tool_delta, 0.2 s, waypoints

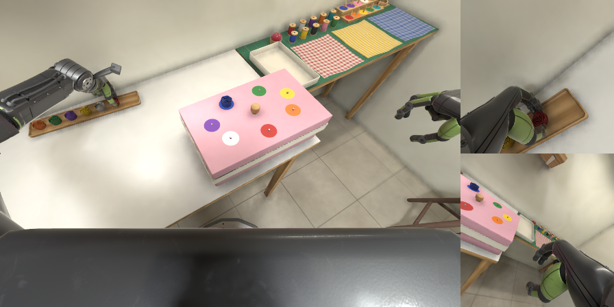R 418 347 258, -1 96 26, -26 -26 93, 43, tips 15 18 124, 24 76 125, 6 76 125, -10 40 66, -21 39 59. L -456 537 524, 0 100 1, 44 1 -90, 26, tips 15 -26 124, 24 -66 125, 5 -68 125, -10 -42 56, -22 -41 51. Base. Head 0 62. Camera 566, 0 88 47, 100 0 0

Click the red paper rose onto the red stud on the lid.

R499500500500500500499t500500500i500500500m500499500r500500500l500500500 L498498491500500500485t502477493i498511497m500512495r500498499l501501501 B500501500
